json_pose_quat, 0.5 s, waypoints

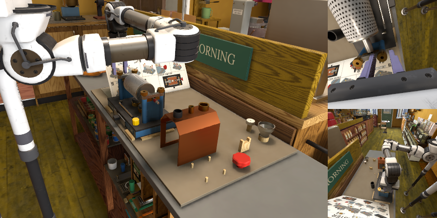R 452 358 176, 0 0 -100, -97 -22 0, 34. Base. Camera 395 -601 494, 22 86 -46, 97 -24 2
{"arm": {"position": [0.452, 0.358, 0.176], "rotation": [0.001, 0.782, -0.623, -0.002], "gripper": 0.034}, "base": [0.000, 0.000, 0.000]}

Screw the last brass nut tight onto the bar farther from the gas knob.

{"arm": {"rotation": [0.000, 0.713, -0.701, -0.002], "gripper": 0.018}}
